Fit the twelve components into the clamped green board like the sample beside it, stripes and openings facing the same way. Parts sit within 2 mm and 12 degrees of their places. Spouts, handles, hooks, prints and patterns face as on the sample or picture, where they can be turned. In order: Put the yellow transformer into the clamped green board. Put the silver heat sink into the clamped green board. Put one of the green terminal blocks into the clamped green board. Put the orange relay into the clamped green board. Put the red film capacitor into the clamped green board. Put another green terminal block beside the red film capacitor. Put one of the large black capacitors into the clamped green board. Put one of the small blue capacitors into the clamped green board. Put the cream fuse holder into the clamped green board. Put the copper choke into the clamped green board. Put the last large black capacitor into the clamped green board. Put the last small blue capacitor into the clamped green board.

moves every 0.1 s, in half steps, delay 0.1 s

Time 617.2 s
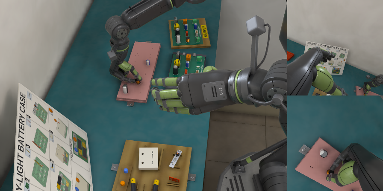C545 R477745521560579489422561513008t515521626i519543620m507545563r490543556l478542551e533674555 L513636404472554579594500534096t515512623i521394624m504394625r487393622l472396602e588673355

hold
hold
hold
hold
hold
hold
hold
hold
hold
hold
hold
hold
hold
hold
hold
hold
hold
hold
hold
R471492516500502502500
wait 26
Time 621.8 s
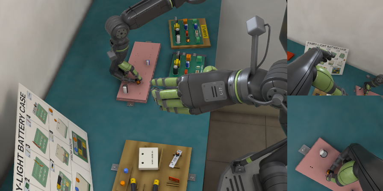C545 R477745521561579488422562513008t515521626i519543619m507545563r490543556l478542551e533674555 L513636404472554579594500534096t515512623i521394624m504394625r487393622l472396602e588673355

hold
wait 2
R476492513
R481490510
R485490509
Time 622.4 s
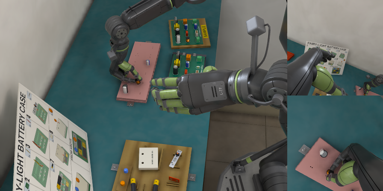C545 R477745521561579488422562513008t515521626i519543620m507545563r490543556l478542551e533674555 L513636404472554579594500534096t515512623i521394624m504394625r487393622l472396602e588673355

R488490507i504481486
R488490507
R488490507
hold
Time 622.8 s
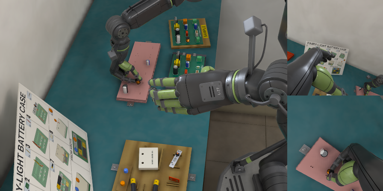C545 R477745521560579488422561514007t515522626i518545620m507545563r490543556l478542551e533673557 L512636404472555579594500534096t515512623i521394624m504394625r487393622l472396602e588673355

hold
R488492507
R490490506
R492490506
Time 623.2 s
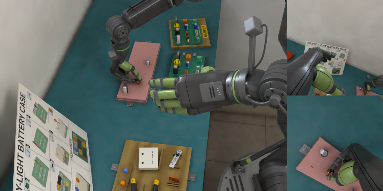C545 R477745521560579488422561514007t515523626i518546620m507545563r490543556l478542551e533673557 L512636404472555579594500534096t515512623i521394624m504394625r487393622l472396602e588673355

R495492505
hold
Rt506551476i505477484
hold
hold
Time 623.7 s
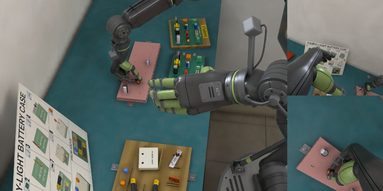C545 R477745520560579488422561514006t514525626i518547621m507545563r490543556l478542551e534673558 L512636404472555579594500534096t515512623i521394624m504394625r487393622l472396602e588673355

R497496503t502528492i502487493
R501498502500500500500t501500500i500499500
R503498503t500498500i500502500
Rt500496499i499504500
R504494501500500502500t500493498i498514502m500500502r500499502l500499501
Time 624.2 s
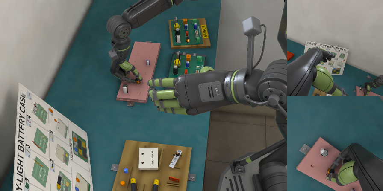C545 R477745521560579488422561514009t515522626i518548621m507545563r490543556l478542551e534673559 L512636404472555579594500534096t515512623i521394624m504394625r487393622l472396602e588673355

R506492501500500506500t500492498i497526504m500501504r500498504l501497503e501484511
R506490501503500513500t500497499i498520504m500499504r500499503l501498506e501482519
R505488503504500517500t500502499i498517503m499498507r500499506l501499504
R506488501503500519500t500505500i498515503m499498506l500500502
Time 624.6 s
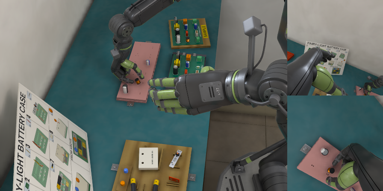C545 R478743520556582489419557515024t515515624i516563623m507545566r490541559l478540554e534670562 L512636404472555579594500534096t515512623i521394624m504394625r487393622l472396602e588673355

R506486501503500521500i498515502m499500506r500499505l500500502
R508486502503502521500i498512501m500500502r500500502
R508488502502502517500m500500502r500500502
R506490501501500513500i500501500l500500502
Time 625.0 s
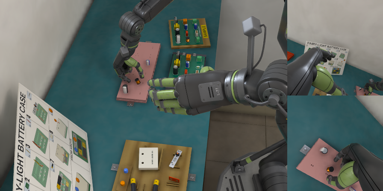C545 R478741520543590491411544516026t515520624i515578626m506544573r490540565l478540557e537666569 L512636404472555579594500534096t515512623i521394624m504394625r487393622l472396602e588673355

R504492501500500508500i501494500
Ri501493500
hold
Rl501499501
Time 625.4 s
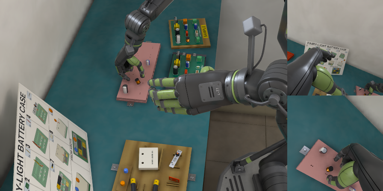C545 R479739520537593491409538517025t515520624i515576626m506543574r490541566l478540559e538665572 L512636404472555579594500534096t515512623i521394624m504394625r487393622l472396602e588673355

hold
Rt500505500i500494500
R504502501
R506508500t500505500i500493500
R508512500502500500500t500505500i500493500
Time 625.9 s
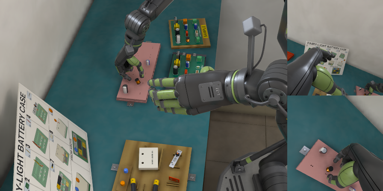C545 R479740520537593491409538517019t515523625i515570626m506543574r490540566l479539560e538665572 L512636404472555579594500534096t515512623i521394624m504394625r487393622l472396602e588673355

R508514500t500504500i500493500
R506512501t500505500i500493500
R506508501t500505500i501493500
Rt500505500i501494500
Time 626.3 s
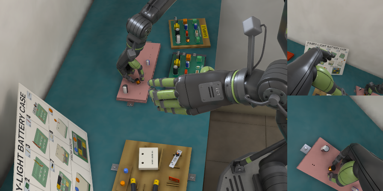C545 R480743520537593492409537517010t515528625i515562626m506543574r490540566l479539560e538666572 L512636404472555579594500534096t515512623i521394624m504394625r487393622l472396602e588673355

Rt500505500i500499500
Rt500503500
Rt502515495i503483494m500500499r500500499l500500499
Rt503529487i506469485m500500497r500500497l500500497
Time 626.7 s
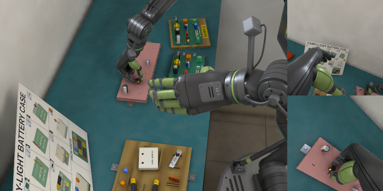C545 R480743520536593492409537517004t515532625i516559626m506544574r490540566l479539560e538667572 L512636404472555579594500534096t515512623i521394624m504394625r487393622l472396602e588673355

Rt506539479i509459475
Rm500500497r500500497l501500497
Rt506539479m500500497r500500497l501501497
Rm500500497
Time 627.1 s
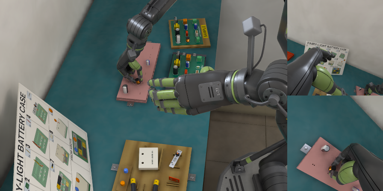C545 R480743520537593492409537517001t514534624i516557626m506544571r490540563l479539557e538667572 L512636404472555579594500534096t515512623i521394624m504394625r487393622l472396602e588673355

Rm500500497r500500497l500500498
Rm500500497r499500497l500500498
hold
R501500502i509460475m500500497r500501498l500501498
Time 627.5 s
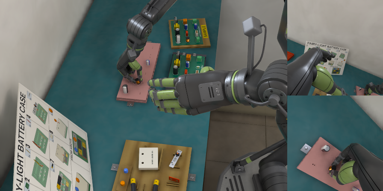C545 R480743520537593492409537517001t514535624i516557626m506544568r490540559l479539554e538667572 L512636404472555579594500534096t515512623i521394624m504394625r487393622l472396602e588673355

R499500504500500494500
R495502503497500487500t507538480m500500497r500501498
R493502504498500485500
R493502504498500485500i509461476m500501498r499501499l500501499
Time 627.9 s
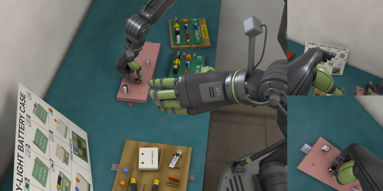C545 R480743520541591491411542517001t514534624i516557625m506544565r490541557l479540552e537667570 L512636404472555579594500534096t515512623i521394624m504394625r487393622l472396602e588673355

hold
R497500503499500498500
R499498504t507541478i508464477r500502499
hold
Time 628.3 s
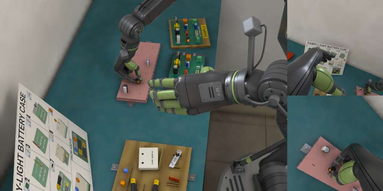C545 R479744520547588490414548516003t514532624i516555625m506545563r490542556l478541551e536669567 L512636404472555579594500534096t515512623i521394624m504394625r487393622l472396602e588673355

hold
R495500505500500494500
R493500504497500487500
R490500506496500484500t508542478i508465478
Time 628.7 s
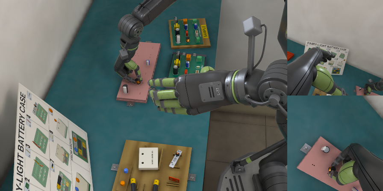C545 R479744520549587490415550516003t514531625i517554625m506545563r490543556l478541551e536669566 L512636404472555579594500534096t515512623i521394624m504394625r487393622l472396602e588673355

R490500506498500485500
R491500504498500491500i507467480
hold
R495496503
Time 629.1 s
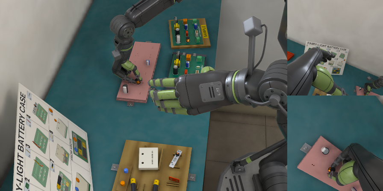C545 R478744520557581489420558515004t515529625i517552624m506545563r490543556l478541551e534671561 L512636404472555579594500534096t515512623i521394624m504394625r487393622l472396602e588673355

Ri507470481
hold
R493498504499502496500
R490498506498502493500
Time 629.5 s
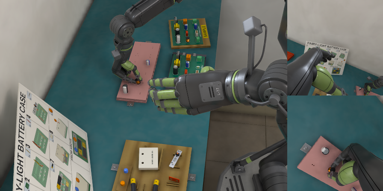C545 R478744520557581488420559514005t515529625i517552624m506545563r490543556l478541551e534671561 L512636404472555579594500534096t515512623i521394624m504394625r487393622l472396602e588673355

R488498505498500491500
R486498505500500494500
R486498505499502496500i506471483
R488496505
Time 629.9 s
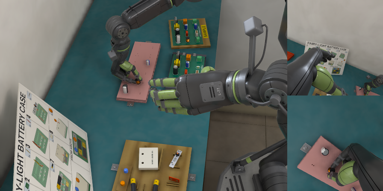C545 R478745521562577488424563514006t515527625i517550623m506545563r490543556l478541551e533673557 L513636404472555579594500534096t515512623i521394624m504394625r487393622l472396602e588673355

Rt508547476i506473484
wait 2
R488496505500500502500
R486496507
R484496508501500504500
R484496508t508548476i506475485
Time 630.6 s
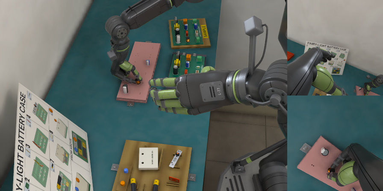C545 R478745521562577488424564514006t515526625i517549623m506545563r490543556l478541551e533673556 L513636404472555579594500534096t515512623i521394624m504394625r487393622l472396602e588673355

R484496508t505548477i507470479
R484496508500502502500
hold
hold
R482496508
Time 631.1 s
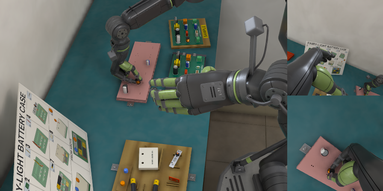C545 R478745521562578488423563514007t515525626i517548623m506545563r490543556l478541551e533673556 L513636404472555579594500534096t515512623i521394624m504394625r487393622l472396602e588673355

R481496510501502504500
R479496509500502506500
R479496509500502506500
R479496509
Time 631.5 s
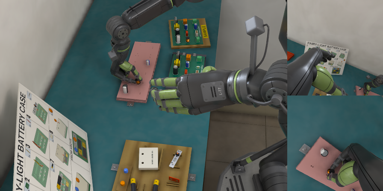C545 R477745521560579488422561514007t515523626i518546622m506545563r490543556l478541551e533673556 L513636404472555579594500534096t515512623i521394624m504394625r487393622l472396602e588673355

hold
R479496509
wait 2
R477496511
R475496510
R474496512
